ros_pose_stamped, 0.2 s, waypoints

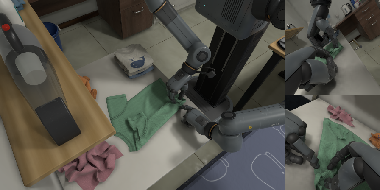R 405 111 762, 2 14 -99, 99 -15 -1, 8, tips 17 30 124, 25 63 125, 6 44 71, -13 41 63. L 422 211 729, 2 -38 -92, -9 92 -38, 0, tips 36 -77 95, 30 -110 121, 6 -40 65, -13 -37 59. Base. Camera 816 426 1496, -33 -47 -82, -81 58 0
right_pose: {position: {x: 0.4049, y: 0.1112, z: 0.7621}, orientation: {x: -0.757, y: -0.649, z: -0.053, w: 0.050}}
right_gripper: {position: 0.0075}
right_thumb: {thumb_x: 0.0171, thumb_y: 0.0296, thumb_z: 0.1236}
right_index: {index_x: 0.0250, index_y: 0.0635, index_z: 0.1246}
right_middle: {middle_x: 0.0056, middle_y: 0.0437, middle_z: 0.0713}
right_ring: {ring_x: -0.0132, ring_y: 0.0408, ring_z: 0.0633}
left_pose: {position: {x: 0.4223, y: 0.2115, z: 0.7287}, orientation: {x: -0.047, y: 0.980, z: -0.194, w: 0.003}}
left_gripper: {position: 0.0000}
left_thumb: {thumb_x: 0.0356, thumb_y: -0.0770, thumb_z: 0.0947}
left_index: {index_x: 0.0295, index_y: -0.1103, index_z: 0.1208}
left_middle: {middle_x: 0.0056, middle_y: -0.0404, middle_z: 0.0645}
left_ring: {ring_x: -0.0130, ring_y: -0.0371, ring_z: 0.0593}
base: {forward: 0.0000, left: 0.0000, turn_left: 0.000}

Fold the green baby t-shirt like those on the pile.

right_pose: {position: {x: 0.4055, y: 0.0971, z: 0.7603}, orientation: {x: -0.752, y: -0.656, z: -0.039, w: 0.038}}
right_gripper: {position: 0.0069}
right_thumb: {thumb_x: 0.0171, thumb_y: 0.0292, thumb_z: 0.1229}
right_index: {index_x: 0.0251, index_y: 0.0639, index_z: 0.1247}
right_middle: {middle_x: 0.0056, middle_y: 0.0437, middle_z: 0.0726}
right_ring: {ring_x: -0.0132, ring_y: 0.0407, ring_z: 0.0652}
left_pose: {position: {x: 0.4224, y: 0.2114, z: 0.7284}, orientation: {x: -0.047, y: 0.980, z: -0.193, w: 0.003}}
left_thumb: {thumb_x: 0.0359, thumb_y: -0.0774, thumb_z: 0.0956}
left_index: {index_x: 0.0293, index_y: -0.1089, index_z: 0.1207}
left_middle: {middle_x: 0.0056, middle_y: -0.0405, middle_z: 0.0650}
left_ring: {ring_x: -0.0128, ring_y: -0.0367, ring_z: 0.0598}
